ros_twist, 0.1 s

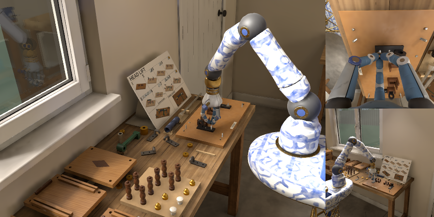R 457 -140 71, 0 1 -100, 86 -51 0, 5, tips 0 -11 146, 9 5 146, -9 5 146. Base. Camera -14 1174 893, 43 -77 -47, -88 -46 -5

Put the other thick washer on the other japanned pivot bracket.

twist: {linear: {x: -0.002, y: -0.005, z: -0.001}, angular: {x: 0.00, y: 0.00, z: 0.00}}
gripper: {position: 0.000}
thumb: {thumb_x: 0.000, thumb_y: 0.000, thumb_z: 0.000}
index: {index_x: 0.000, index_y: 0.000, index_z: 0.000}
middle: {middle_x: 0.000, middle_y: 0.000, middle_z: 0.000}
cmd_vel: {linear: {x: 0.000, y: 0.000}, angular: {z: 0.00}}
